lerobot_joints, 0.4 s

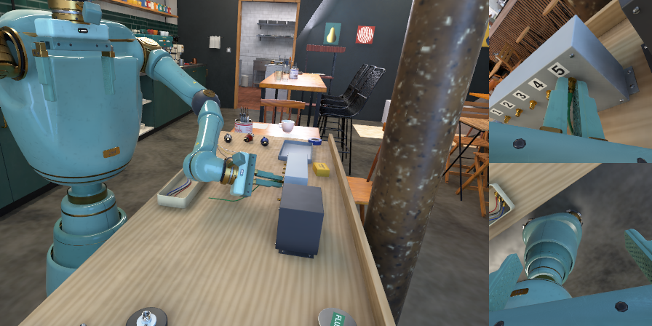R joints 125 53 -92 119 -109 124 -156, 385 -224 1161, 0 0 -100, 0 -100 0, 110. L joints 73 1 -100 58 37 -116 -87, 659 125 921, 77 60 -21, 19 -53 -83, 7. Torso joints 331. Base. Camera 947 -591 1255, -45 82 -35, 87 50 5
{"right_j1.pos": 125.1, "right_j2.pos": 53.1, "right_j3.pos": -91.7, "right_j4.pos": 118.6, "right_j5.pos": -108.6, "right_j6.pos": 124.1, "right_j7.pos": -155.9, "right_grip.pos": 100, "left_j1.pos": 72.7, "left_j2.pos": 1.4, "left_j3.pos": -99.6, "left_j4.pos": 57.8, "left_j5.pos": 37.1, "left_j6.pos": -116.0, "left_j7.pos": -86.6, "left_grip.pos": 7, "t1.pos": 330.8, "forward.pos": 0.0, "left.pos": 0.0, "turn_left.pos": 0.0}

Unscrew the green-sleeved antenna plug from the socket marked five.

{"right_j1.pos": 125.2, "right_j2.pos": 53.1, "right_j3.pos": -91.7, "right_j4.pos": 118.5, "right_j5.pos": -108.6, "right_j6.pos": 124.2, "right_j7.pos": -156.0, "right_grip.pos": 100, "left_j1.pos": 71.1, "left_j2.pos": 14.2, "left_j3.pos": -91.3, "left_j4.pos": 77.1, "left_j5.pos": 30.0, "left_j6.pos": -103.0, "left_j7.pos": -58.9, "left_grip.pos": 4, "t1.pos": 330.3, "forward.pos": 0.0, "left.pos": -0.1, "turn_left.pos": 0.0}
